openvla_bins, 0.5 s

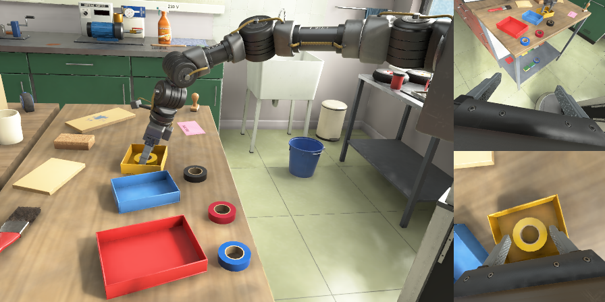R -244 11 1060, -41 81 42, 3 -44 89, 79. L 392 125 444, -66 33 68, 64 -23 73, 110. Camera 535, 7 -89 -45

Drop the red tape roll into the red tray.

172 109 75 130 119 121 214 128 128 128 128 128 128 255
